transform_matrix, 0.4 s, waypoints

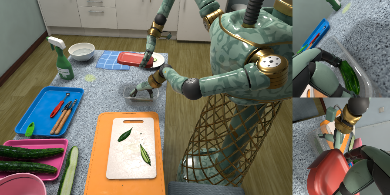R 360 -266 893, 45 -9 -89, 31 95 6, 81, tips 12 -19 99, 17 89 104, 4 87 106. L 396 -135 767, 3 1 -100, -95 30 -3, 76, tips 13 4 104, 18 -86 105, 3 -85 106. Camera 546 622 1466, -16 -73 -67, -98 22 0
right matrix: -0.839 0.308 0.448 0.360 0.303 0.949 -0.086 -0.266 -0.452 0.063 -0.890 0.893; gripper: 0.081; thumb: 0.012 -0.019 0.099; index: 0.017 0.089 0.104; middle: 0.004 0.087 0.106
left matrix: -0.298 -0.954 0.029 0.396 -0.954 0.299 0.007 -0.135 -0.016 -0.025 -1.000 0.767; gripper: 0.076; thumb: 0.013 0.004 0.104; index: 0.018 -0.086 0.105; middle: 0.003 -0.085 0.106

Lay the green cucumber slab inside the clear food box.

right matrix: -0.839 0.308 0.449 0.360 0.302 0.949 -0.087 -0.265 -0.453 0.063 -0.889 0.894; gripper: 0.080; thumb: 0.012 -0.016 0.100; index: 0.017 0.083 0.105; middle: 0.004 0.082 0.106
left matrix: -0.298 -0.954 0.028 0.396 -0.954 0.299 0.008 -0.135 -0.016 -0.024 -1.000 0.767; gripper: 0.081; thumb: 0.013 0.008 0.104; index: 0.018 -0.091 0.103; middle: 0.003 -0.091 0.105
